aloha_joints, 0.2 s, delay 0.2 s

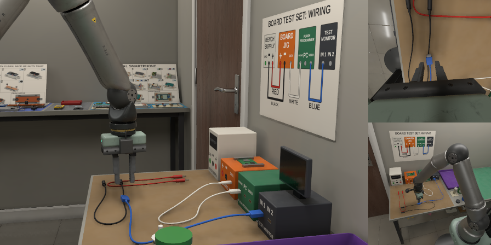R joints 58 30 5 117 -5 32 -57, 309 -360 62, 0 0 -100, 15 -99 0, 28. Torso joints 470. Camera -654 -332 365, 97 -19 -16, -19 -98 0
[1.004, 0.532, 0.091, 2.048, -0.090, 0.563, -0.996, 0.25, 0.470]

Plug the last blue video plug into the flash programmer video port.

[1.049, 0.617, 0.108, 2.039, -0.075, 0.528, -1.046, 0.25, 0.470]
